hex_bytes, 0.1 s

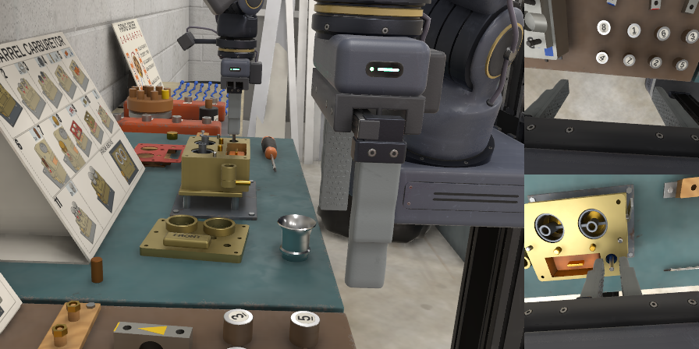R -39 225 1012, 0 100 0, -2 0 100, 19. L 62 139 351, 0 100 0, -3 0 100, 110. Base. Camera 1128, 1 30 96, 100 -5 0

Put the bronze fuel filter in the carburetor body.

7FD7FB7AD800800800D2B800800800800800800000800800800
